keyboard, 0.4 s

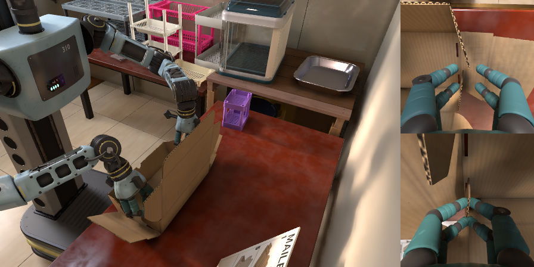R -133 674 505, 45 86 -25, 48 0 87, 0, tips 19 -4 129, 19 8 131, -19 5 130, -19 -4 128. L -23 670 794, 7 100 -4, 49 0 87, 28, tips 18 22 131, 19 -22 131, -19 -22 131, -19 22 131. Base. Camera 1352, 1 61 79, 100 -2 0

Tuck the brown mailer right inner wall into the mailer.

L> a1 f9 s5 i1 j2 x10 thumb 0 -6 0 index 0 6 0 middle 0 7 0 ring 0 -7 0
